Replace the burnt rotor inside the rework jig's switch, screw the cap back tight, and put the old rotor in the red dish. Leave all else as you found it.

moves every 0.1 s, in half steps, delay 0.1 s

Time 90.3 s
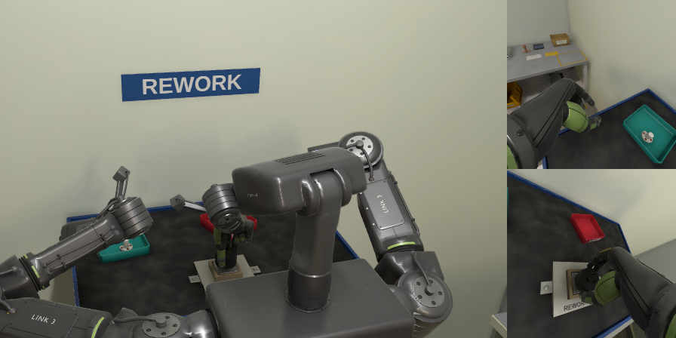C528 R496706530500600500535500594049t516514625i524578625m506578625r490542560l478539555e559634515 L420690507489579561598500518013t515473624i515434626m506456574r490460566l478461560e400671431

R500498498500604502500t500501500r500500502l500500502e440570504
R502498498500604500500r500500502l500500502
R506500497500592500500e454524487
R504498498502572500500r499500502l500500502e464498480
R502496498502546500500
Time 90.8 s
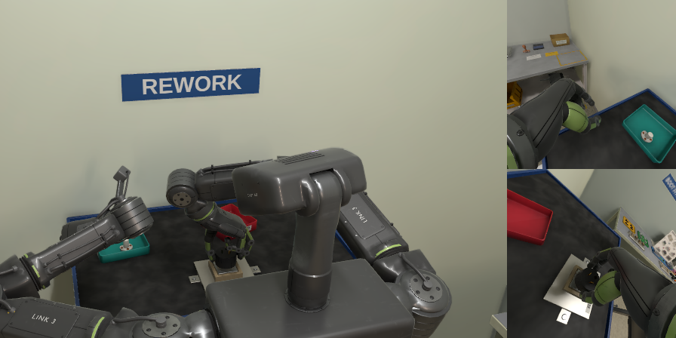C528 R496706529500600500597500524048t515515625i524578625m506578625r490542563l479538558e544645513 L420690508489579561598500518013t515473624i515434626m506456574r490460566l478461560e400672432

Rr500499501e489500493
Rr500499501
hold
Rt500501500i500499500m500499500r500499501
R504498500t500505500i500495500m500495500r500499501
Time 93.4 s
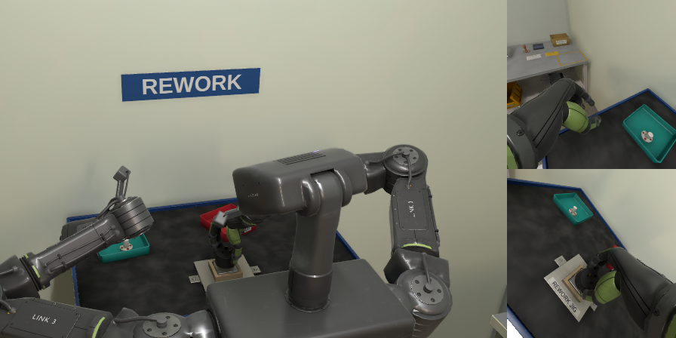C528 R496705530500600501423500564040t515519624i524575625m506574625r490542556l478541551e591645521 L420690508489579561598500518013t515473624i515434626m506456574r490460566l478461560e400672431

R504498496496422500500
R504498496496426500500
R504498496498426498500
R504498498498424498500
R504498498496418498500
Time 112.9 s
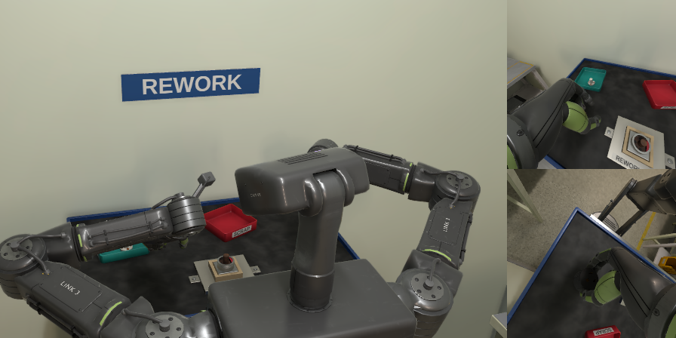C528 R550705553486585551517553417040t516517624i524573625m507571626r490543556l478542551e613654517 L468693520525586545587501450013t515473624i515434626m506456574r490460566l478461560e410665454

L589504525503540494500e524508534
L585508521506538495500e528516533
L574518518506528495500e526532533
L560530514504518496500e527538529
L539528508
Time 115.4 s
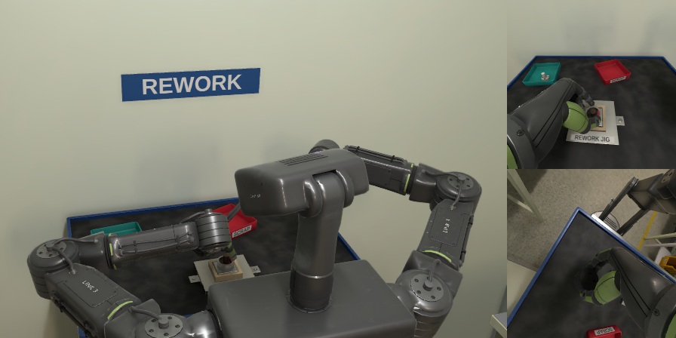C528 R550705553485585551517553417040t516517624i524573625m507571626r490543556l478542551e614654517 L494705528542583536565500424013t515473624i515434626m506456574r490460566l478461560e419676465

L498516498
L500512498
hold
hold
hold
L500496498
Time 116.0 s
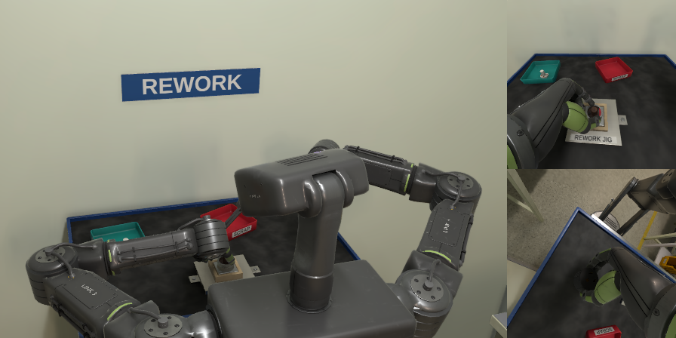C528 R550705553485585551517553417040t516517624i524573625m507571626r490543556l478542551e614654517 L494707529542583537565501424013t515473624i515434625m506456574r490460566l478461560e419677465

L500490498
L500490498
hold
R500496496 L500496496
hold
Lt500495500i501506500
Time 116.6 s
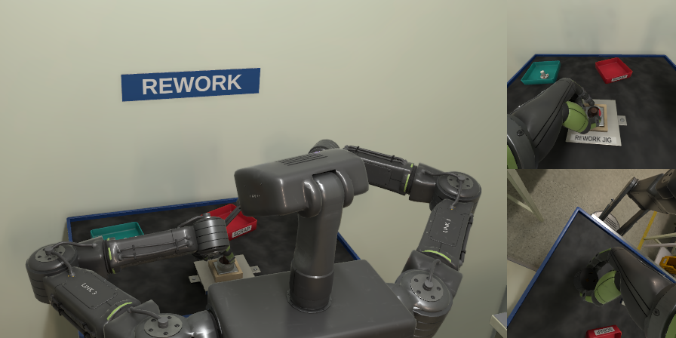C528 R550705553485585551517553417040t516517624i524573625m507571626r490543556l478542551e614654517 L494706529542583536565500424013t515473624i515434626m506456574r490460566l478461560e419677465

hold
Li501506500
Lt500496500i500506500
Lt500496500i500506500
Li501506500
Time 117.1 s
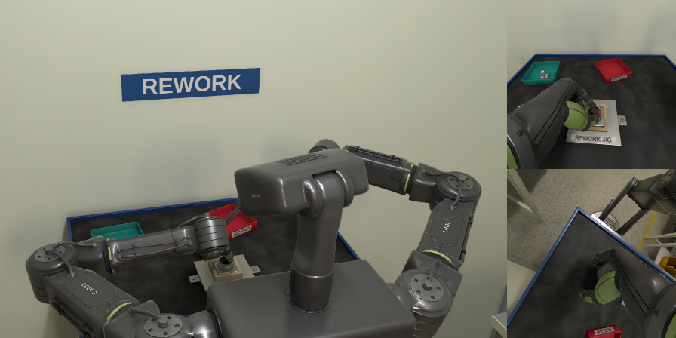C528 R550705553485585551517553417040t516517624i524573625m507571626r490543556l478542551e614654517 L494706529542583536565500424004t515468624i516441626m506457574r490460566l478461560e419676465

Lt500499500i501504499
Lt500495498i501508497m500500499r500500498l501500499
Lt501490496i502512495m500500497r500500497l501500497
Lt501488496i502512495
Li502512496m500500497r500500497l501500497
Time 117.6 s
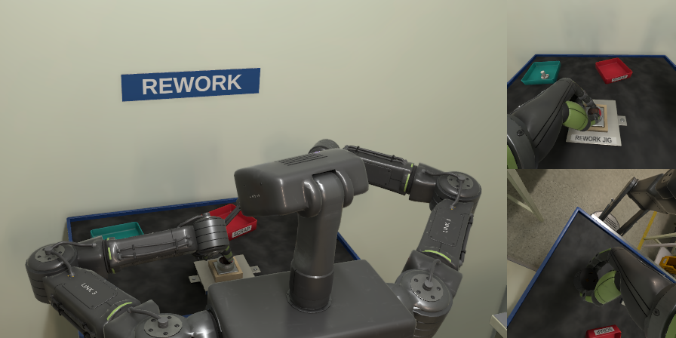C528 R550705553485585551517553417040t516517624i524573625m507571626r490543556l478542551e614654517 L493706529542583537565500424002t515467624i517444626m506456572r490460564l479461558e419676465

Lt501488497m500500497r500500497l501500497
Lm500500497
Lm500500497r500500497l500500498
Lm500500497r500500497l500500498
hold
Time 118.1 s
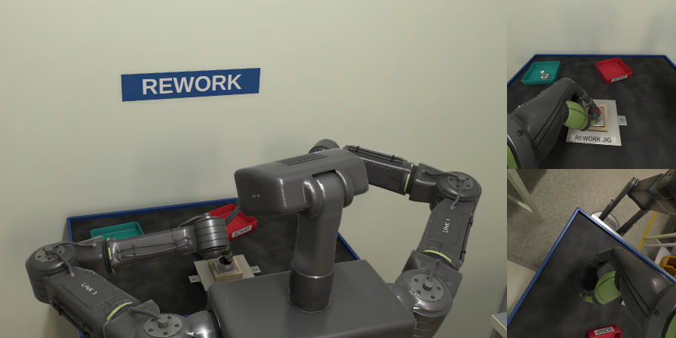C528 R550705553485585551517553417040t516517624i524573625m507571626r490543556l478542551e614654517 L494706529542583537565500424001t515466624i517443626m506456567r490460560l479461554e419676465

Lm500500497r500499498l500499498
Rt501524495m499490496 L500496498
L500484498
L500470500m500499498r499499499l500499499e502478504
L499464510e500474504
L501468526
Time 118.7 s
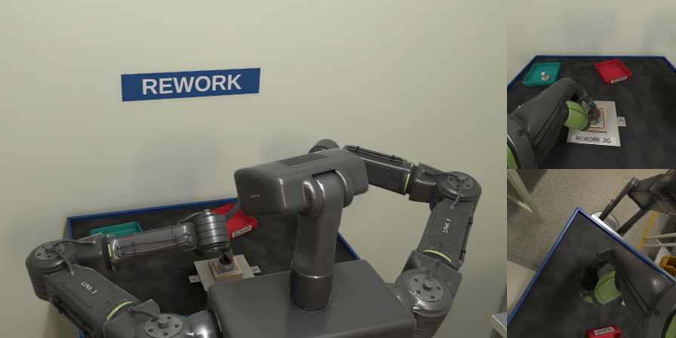C528 R550705553485585551517553417040t515517624i524573625m506571625r490543556l478542551e614654517 L494702529542583537565500424002t515466624i517443626m507456564r490459557l479459552e419673466

L502482558500498500500t502489497r500499499l500499499
L504496588
L505502600500496500500e538498534
L503502602
L503502600502496500500
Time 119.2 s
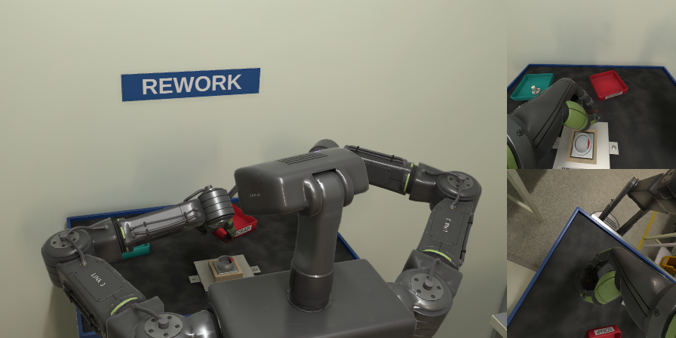C528 R550705553486585551517553417040t515517624i524573625m506571625r490543556l478542551e614654517 L494700547542583537566500425002t515467624i517443626m507455563r490458556l478458551e426672472

L503502600
L505504598502496498500e560498538
L504510592e562500534
L502514572e553504526
L499518548
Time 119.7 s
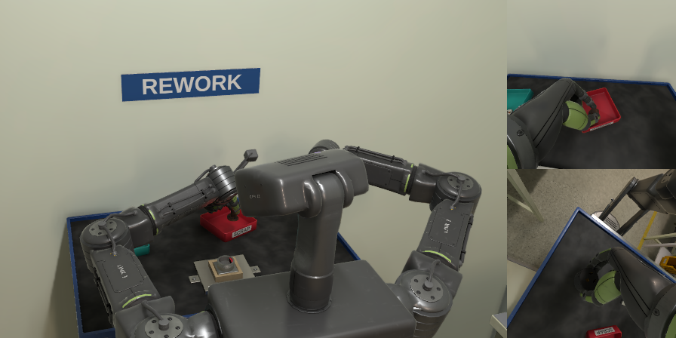C528 R550704553485585551517553417040t515517624i524573625m506571625r490543556l478542551e614654517 L495702577541583537568499427002t515467624i517443626m507455563r490458556l478458551e444672483

L496514523502498502500
hold
hold
hold
L500516498
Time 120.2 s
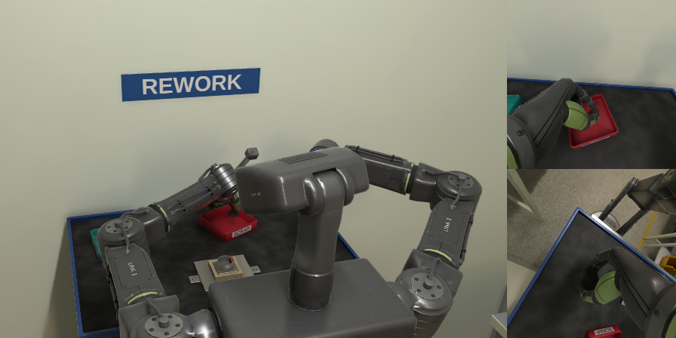C528 R550705553485585551517553417040t515517624i524573625m506571625r490543556l478542551e614654517 L495704582540583539569500428002t515467624i517443626m507455563r490458556l478458551e446673484

L500530498
L500534498500500498500t502488496r500499499
L498530498
L498522496
L498510496
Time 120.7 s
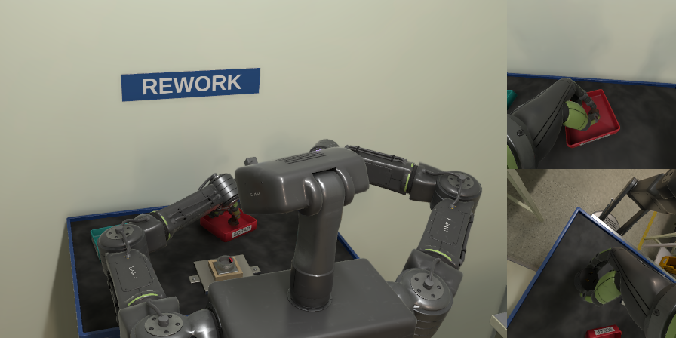C528 R550705553485585551517553417040t515517624i524573625m506571625r490543556l478542551e614654517 L495713582541583538569500428002t516466624i517443626m507455563r490457556l478458551e446678484

L500504496
hold
hold
L500500496500496500500t501492498i501509497
L500498496500494500500t500497499i500503499
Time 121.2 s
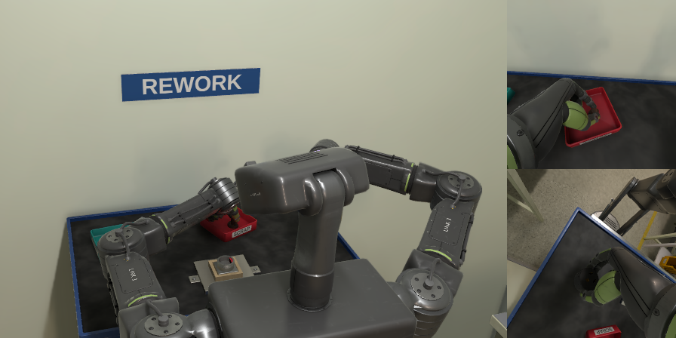C528 R550705553485585551517553417040t515517624i524573625m506571625r490543556l478542551e614654517 L495713582540583539570500428002t516466624i517443626m507455563r490457556l478458551e447678484

Lt500501500i500499500
L498496498t500503500i500497500
L498480498500502500500t500505500i500495500
L496460496500504500500t500513500i499484499m500500502r500502504l500502504
L485446488500500500500t500510500i499487499m500501507r500501503l500501503e485472496
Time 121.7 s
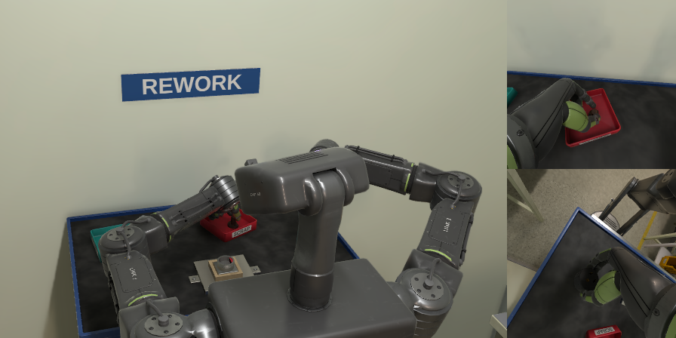C528 R550705553485585551517553417040t515517624i524573625m506571625r490543556l478542551e614654517 L495711582540583539570500429008t516471624i516439626m507455563r490457556l478458551e447677484

L468446479500492500500t499505500i499492499m500501505r500502507l501502506e475468491
L444468466500482500500m500500506r500501504
L423490454500474500500m500500505l500500503
L414498451498470502500m500500505r500500502l500500502
L414500451498470502500r500500502l500500502e453498471
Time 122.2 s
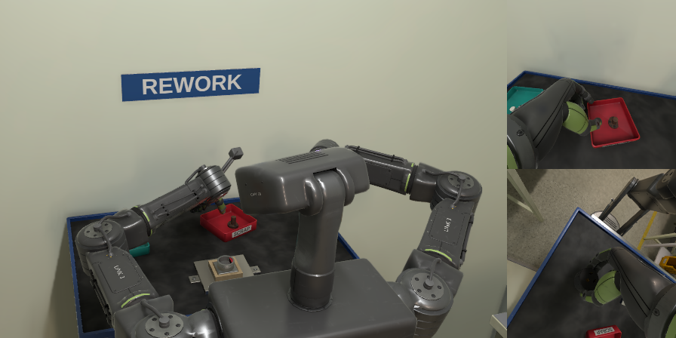C528 R550705553485585551517553417040t515517624i524573625m506571625r490543556l478542551e614654517 L479703573532583545582500442020t515478624i515428625m507456573r490460563l478460557e435673478

L414500451498470500500r500500502l501501502e450496465
L414500449498472500500r500500502e452500463
L416498451498472500500r500500502e458498466
L414504451498470500500
L414502451498470500500
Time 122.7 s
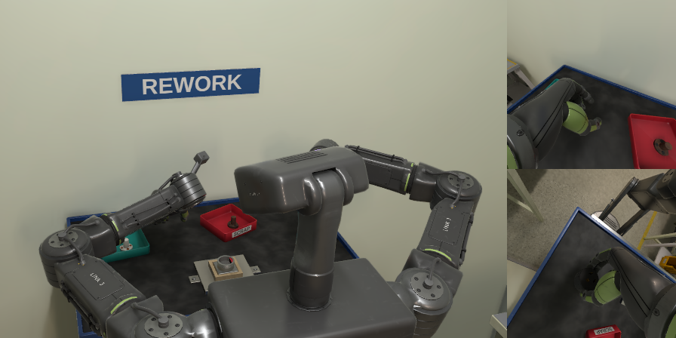C528 R550705553486585551517553417040t515517624i524573625m506571625r490543556l478542551e614655517 L455704560518584551594500467020t515478624i515428625m507456574r490460566l479461559e422672468

L416498453498472500500
L423508456496474502500e470498467
L433514461498480502500
L455518473500488500500
L476520484
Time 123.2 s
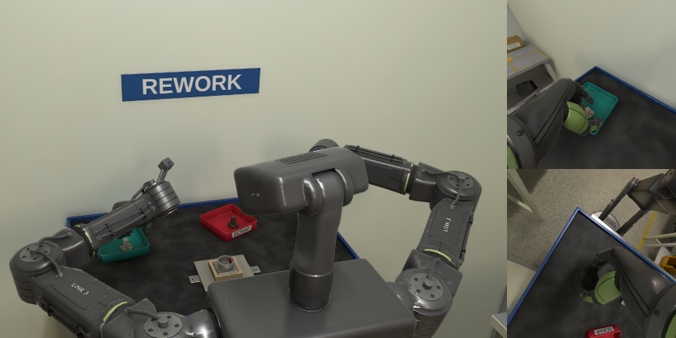C528 R550705553485585551517553417040t515517624i524573625m506571625r490543556l478542551e614654517 L435707549507585553599500487020t515478624i515428625m507456574r490460566l479461559e413674459

L489510493
hold
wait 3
Ri497485496m501491497
hold
L496504498t500495500i500503500
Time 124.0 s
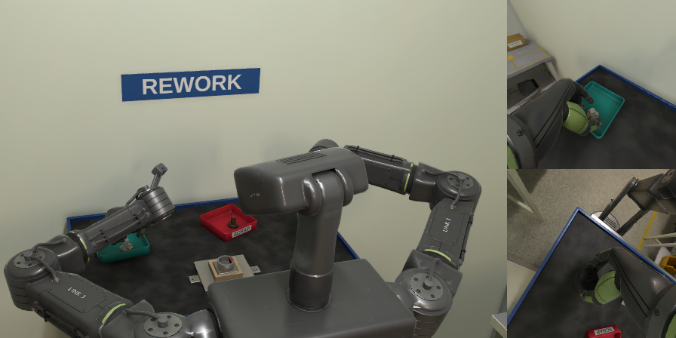C528 R550705553486585551517553417040t515517624i523573625m507571625r490543556l478542551e614654517 L434708548507585553599500488020t515478624i515428625m507456574r490460566l479461559e413674458

L488514497
L485522496i500503500
Ri498486497 L492522497t500496500i500503500
L498516496t500496500i500503500
Li500503500
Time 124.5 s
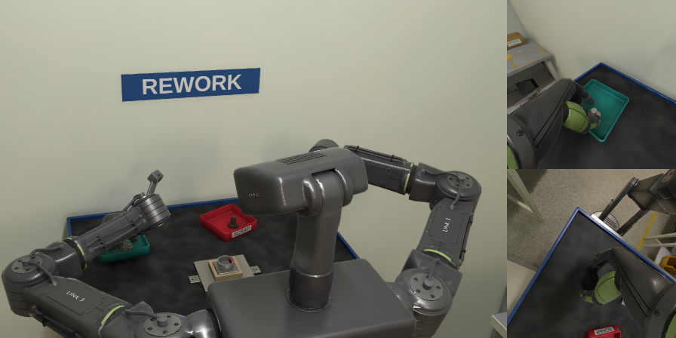C528 R550705553486585551517553417040t515517624i523573625m507571625r490543556l478542551e614654517 L432713548507585553599500487012t515471624i515432625m507456574r490460566l479461559e412677456

Lt500496500i500503500
Lt500497500i500503500
L500498498t500496500i500503500
Lt500496500i500504500
L500494498t500496500
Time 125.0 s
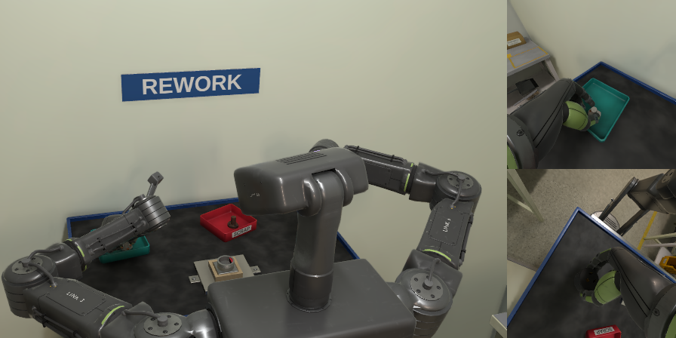C528 R550705553486585551517553417040t515517624i523573625m507571625r490543556l478542551e614654517 L432714548507585553599500487004t515466624i516437625m507456574r490460566l479461559e412677456

L500484498t500496500i500504500
L502476498t500496500i500504500
L502476498t500497499i500503499
L502484498t500493497i501507497m500500498r500500497l500500498
L500492498t501491496i502509496m500500497
